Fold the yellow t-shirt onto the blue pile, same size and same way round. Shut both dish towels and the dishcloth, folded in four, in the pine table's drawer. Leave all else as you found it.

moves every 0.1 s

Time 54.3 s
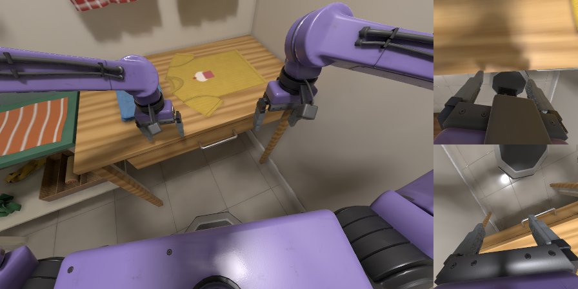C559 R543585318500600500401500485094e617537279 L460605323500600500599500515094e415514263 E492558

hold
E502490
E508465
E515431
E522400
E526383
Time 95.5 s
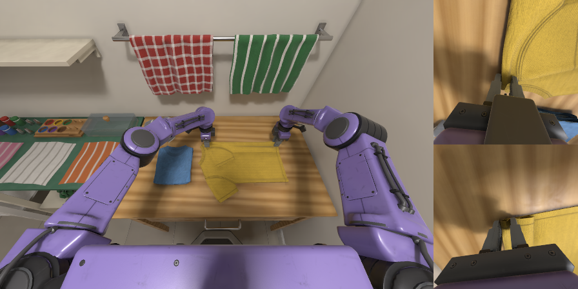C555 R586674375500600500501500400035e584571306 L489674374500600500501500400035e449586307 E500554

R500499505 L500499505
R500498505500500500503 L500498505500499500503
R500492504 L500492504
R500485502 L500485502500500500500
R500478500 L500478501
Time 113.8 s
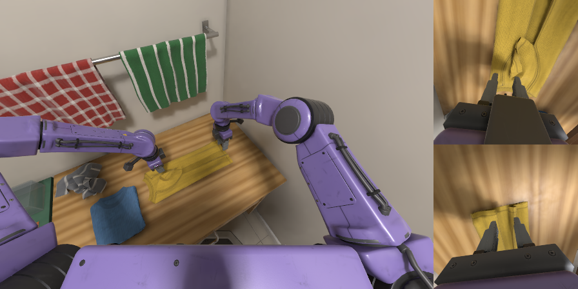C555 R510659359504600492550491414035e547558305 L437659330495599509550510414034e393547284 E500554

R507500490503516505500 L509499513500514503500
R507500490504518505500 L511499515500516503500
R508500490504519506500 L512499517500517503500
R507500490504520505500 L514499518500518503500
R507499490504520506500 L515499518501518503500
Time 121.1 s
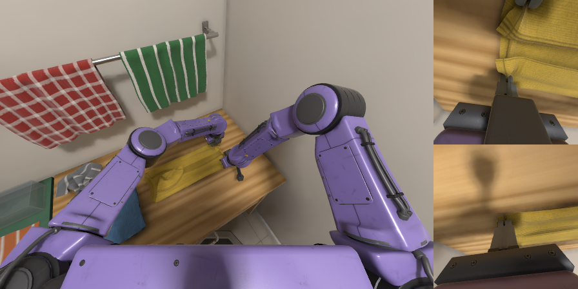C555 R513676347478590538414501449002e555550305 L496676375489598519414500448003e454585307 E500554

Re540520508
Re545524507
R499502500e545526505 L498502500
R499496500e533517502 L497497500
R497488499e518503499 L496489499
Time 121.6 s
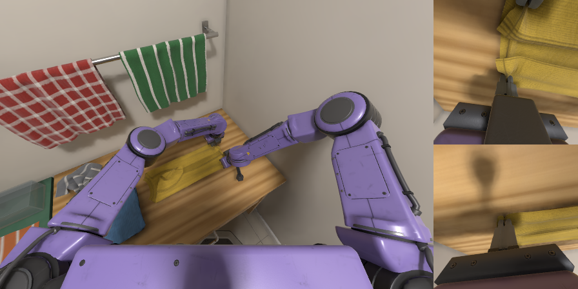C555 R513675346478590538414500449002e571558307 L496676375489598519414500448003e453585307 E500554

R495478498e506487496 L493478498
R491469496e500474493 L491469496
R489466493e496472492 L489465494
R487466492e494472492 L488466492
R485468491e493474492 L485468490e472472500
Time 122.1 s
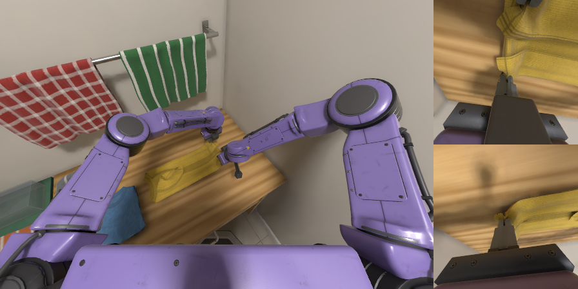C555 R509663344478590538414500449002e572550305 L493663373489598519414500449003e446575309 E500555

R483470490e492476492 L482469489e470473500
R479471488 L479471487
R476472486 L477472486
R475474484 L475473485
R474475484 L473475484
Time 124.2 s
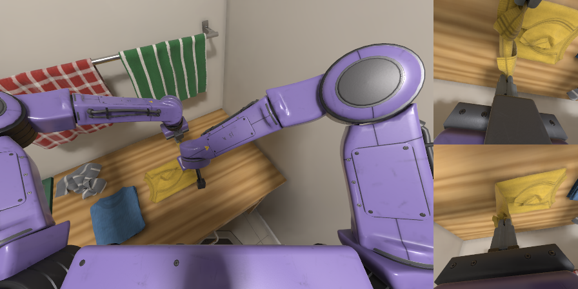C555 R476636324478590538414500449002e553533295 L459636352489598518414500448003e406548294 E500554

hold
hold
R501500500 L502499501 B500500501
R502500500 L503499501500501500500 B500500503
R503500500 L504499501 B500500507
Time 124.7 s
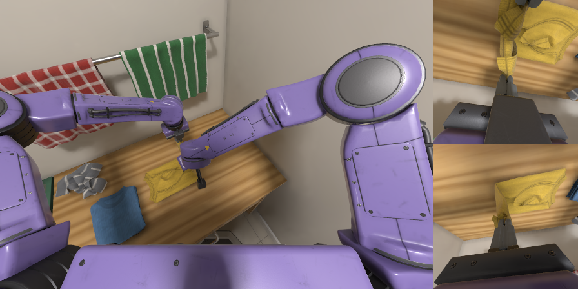C555 R476636324478590538414500449002e553533295 L459636352489598519414500449003e406548294 E500554

R504500501500501500500 L504500501 B500500510
R504500501 L505500502500501500500 B500500513
R506500502500502500500 L508500503500502500500 B500500515
R509500502500503500500 L512500504500503500500e506504505 B500500517
R513500503500504500500 L516500504500503500500 B500500519
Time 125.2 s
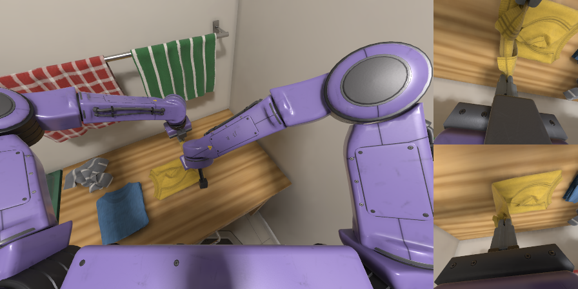C555 R479636324479590538413500451002e555532295 L463636354489598519413500451003e409548296 E500554

R515500503500504500500 L519500505500504500500 B500500520
R517500503500504500500 L521500506501504500500 B500500522
R518500503500505500500 L523500506501505500500 B500500523
R519500503500505500500 L525500506500505499500 B500500524
R521500503500506500500 L527499506500506499500 B500500524
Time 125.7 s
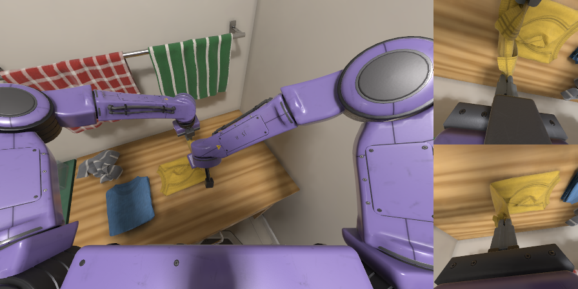C555 R486636326481590540410500457002e559531294 L471636356491598520410500457003e415549300 E500554

R522500503500505500500 L528500505500506500500 B500500525
R523500503500506500500 L529500505500506500500e519506509 B500500525
R523499502500506500500 L529500505500506500500 B500500524
R523500502500506499500 L530500504500506500500 B500500522
R523500502500506499500 L529499504501506500500 B500500521
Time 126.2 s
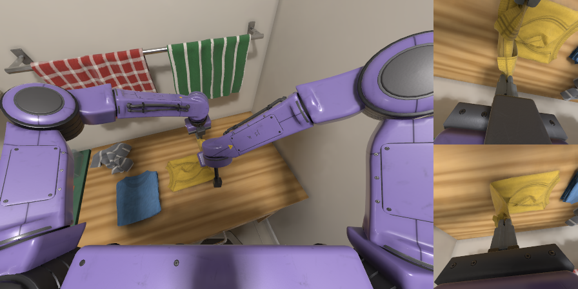C555 R495636327485590541407500465002e564529293 L483636358492598520406500465003e423551303 E500554

R522500501499506500500 L529500503501506500500 B500500520
R521500500500506500500 L527500503500505499500 B500500518
R519500500500505500500 L525500502500505499500 B500500515
R518500500500504500500 L523500502500505500500 B500500513
R516500500500504500500 L521500501500504500500 B500500511
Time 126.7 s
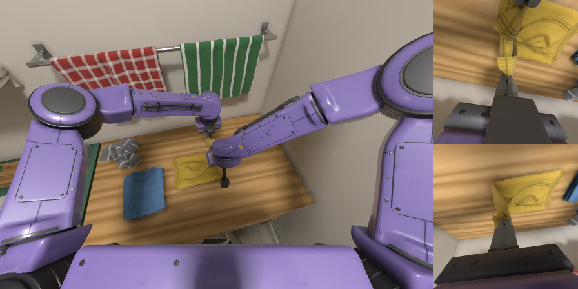C555 R503636327487590542404500471002e569528292 L494636359494598521404500472003e431552305 E500554

R514500499500504500500 L518499501500503500500e512506503 B500500508
R512500500 L515499500500503500500 B500500505
R509500500500503500500 L512499500
R507500500 L510500500501502500500
R506500499 L508500500500502500500
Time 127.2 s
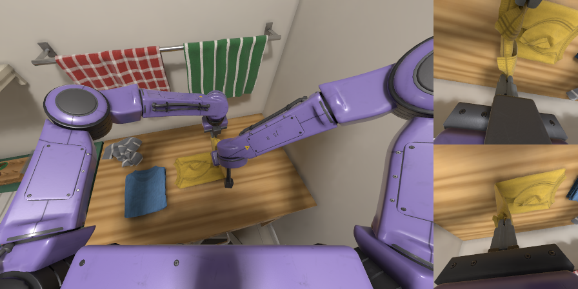C555 R507636327489590542403500476002e571527292 L499636359494598521403500475003e435554306 E500554

R504499499500501500500 L505500500
L503500500
R501500500
L501500500
R500500500 L500500500
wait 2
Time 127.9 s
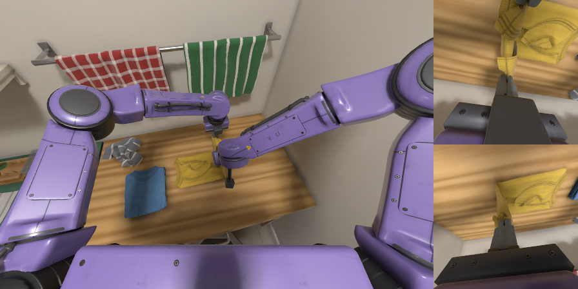C555 R508636327490590542403500476002e572526291 L500636359495598521403500476003e436554306 E500554

R495502499 L495501499
R488504498 L489503497
R480507496 L480507496
R474509495 L474509495
R471511494 L470512494
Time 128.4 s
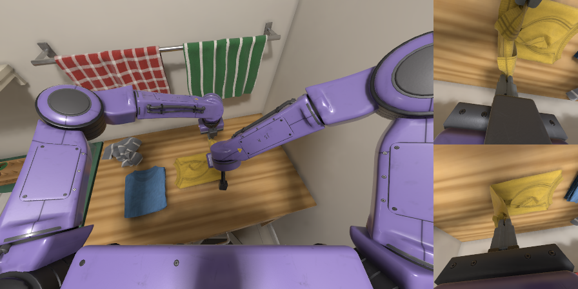C555 R502638326490590542403500476002e567528293 L494638358495598521403500476003e432554305 E500554

R471513494500499500500 L470513494500499500500
R472514494 L471514494e475504496
R473515494 L472514494
R473515494 L473515494
R473515494 L473516494
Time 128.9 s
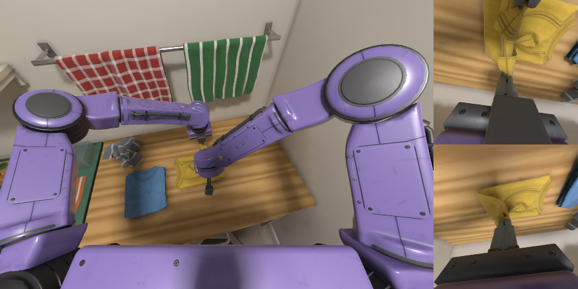C555 R491644324490590542403500476002e556533296 L483644356495598521403500476003e422555304 E500554

R474517493 L475517493
R475518493 L475518493
R476519493 L476520494
R476520494 L477521494
R477522494e481524506 L477522494e483512496
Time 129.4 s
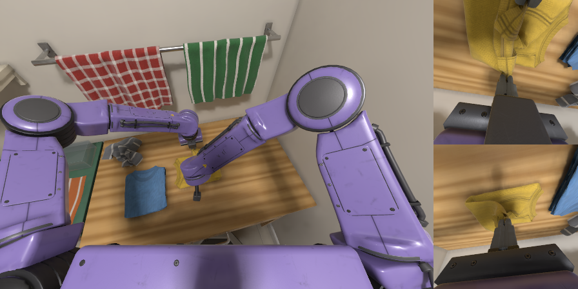C555 R481652321490590542403500476002e545540298 L473652353495598521403500476003e415557302 E500554

R478523494e485530509 L478523494
R479524494e490534511 L478524494
R479524494e490535510 L479525494
R479524494e492536509 L479524494
R479524494e491537507 L479524494
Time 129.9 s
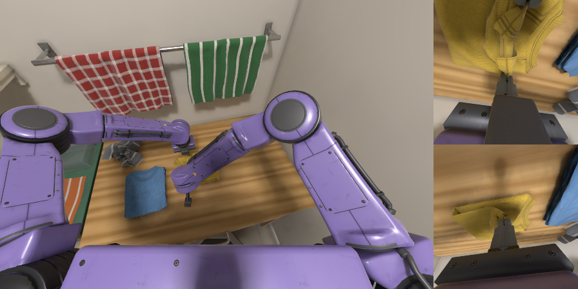C555 R472661319490590542403500476002e539553302 L464662351495598521403500475003e409562300 E500554

R480524495e490538505 L479525495
R481524495e493537504 L481524495
R484521496e493532502 L484521496
R488516497e495525501 L488516497
R493509498 L493509498
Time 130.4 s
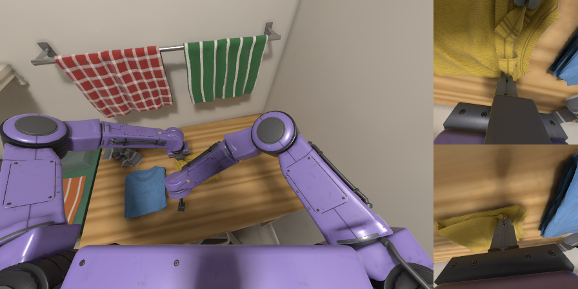C555 R465670317490590542403500476002e536567303 L457670349495598521403500476003e405566299 E500555

hold
hold
hold
R498502499 L498502500
R497504499500500500510e502508501 L497503499500500500510
R495505498500500500506e501513501 L494505499500500500505
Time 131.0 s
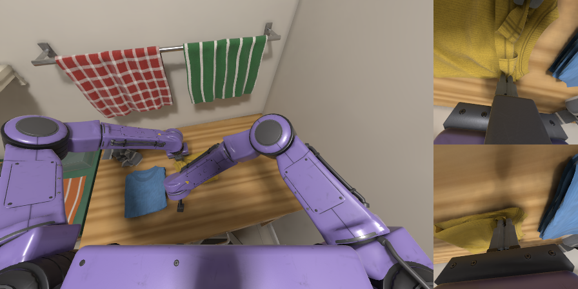C555 R464671317490590542403500476012e535570303 L456672349495598521403500475007e404567299 E500554

R493504499500500500505e502516502 L493505498500500500511
R492503499e501512500 L493504498
R492502498500500500512e500513500 L492502498500500500521
R492501498e498511499 L492501498
R492501497e499509499 L492500498500500500503
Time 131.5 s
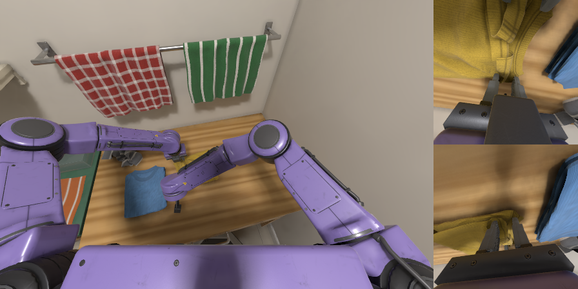C555 R461672316490590542403500476030e536575303 L453672348495598521403500475030e402567297 E500555

R491500498e497509498 L491500498
R489500497500500500504e498510498 L489500497
R487498497e495511497 L487499496
R486497496e496510497 L486497496
R488490497e500507499 L488490497
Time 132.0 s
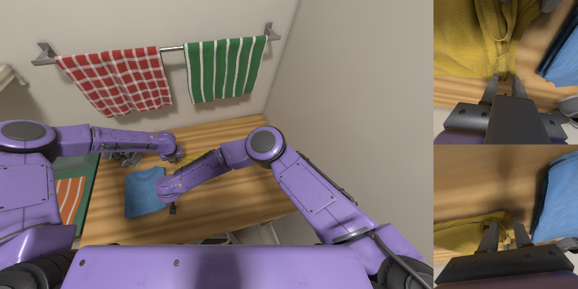C555 R457672315490590542403500476034e534579302 L449672347495598521403500476033e399567295 E500554

R491483497500500501503e502503501 L491483498500500500504
R496473499e508494504 L496473499
R499467500 L500467500
R501468500 L501468500
R501475500 L501475500
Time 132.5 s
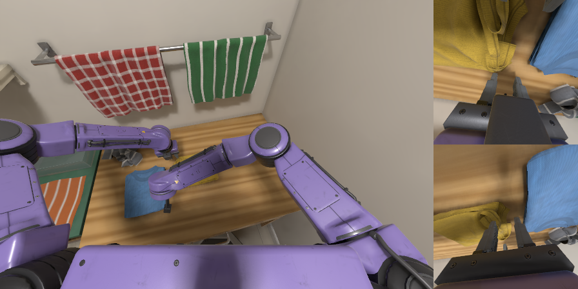C555 R455662314489590542403499476037e536577303 L447662347495598521403500476037e395562291 E500554

R501485500 L501485499
hold
hold
hold
hold
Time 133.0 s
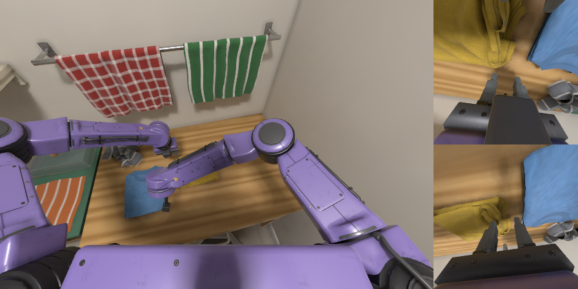C555 R455658314489590542403499476037e537574304 L447659347495598521403500476037e395560290 E500554

R510500502 L510500503
R522500505500500500503 L521500506500500500503
R537500510 L537500510
R549501513 L549500512e536502525
R556501514 L556500513e543505527
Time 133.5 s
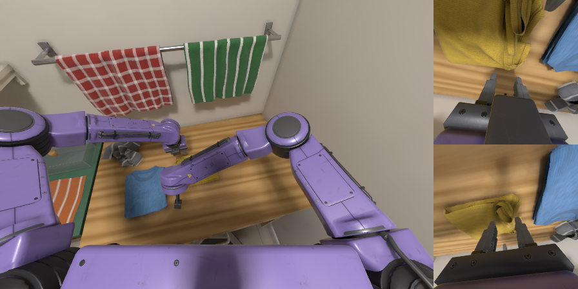C555 R467658318489590542403499476040e545572306 L458659350495598521403500476040e402559296 E500554

R558501513 L559500513e545506525
R558501513 L559500513e548506523
R558500514500500499503 L559499514501500500503e549507520
R559501514 L558500514e549509517
R557501514 L557500513e548512514
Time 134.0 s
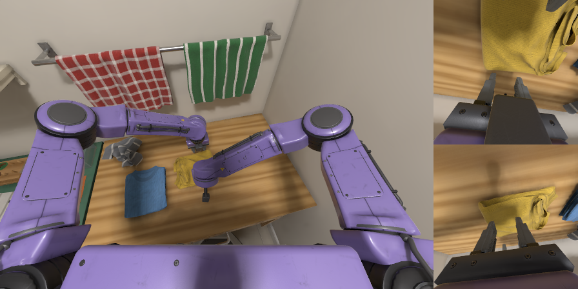C555 R491659323489590542403500475043e567568309 L482659356494598521403500475043e422562305 E500554

R548501511 L549500511e542511510
R537501508 L537500508
R521500505 L522499505
R510500502
hold
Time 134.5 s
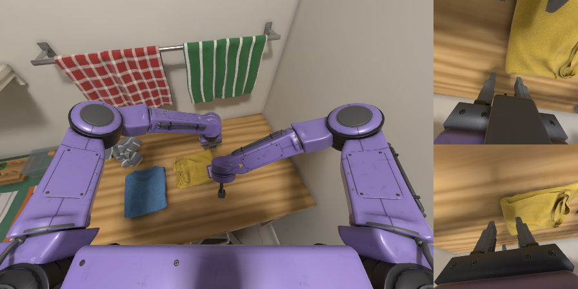C555 R502659326489590542403500475043e580566307 L494659358494598521403500475043e434565308 E500554

hold
hold
R489500501500500500494
R476501502500500500483
R460503503e465512506
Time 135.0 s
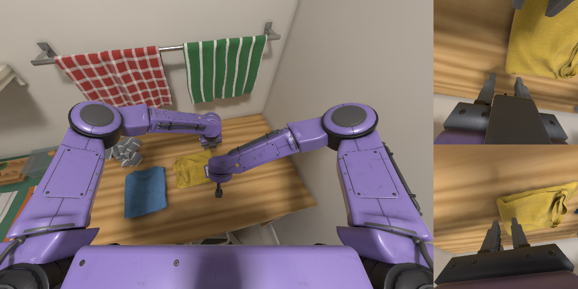C555 R498659327489590542403500475026e577566308 L494659358494598522403500475043e434565308 E500554

R451506504500500500489
R450508503
R454511502500500500497
R462517500
R469523498
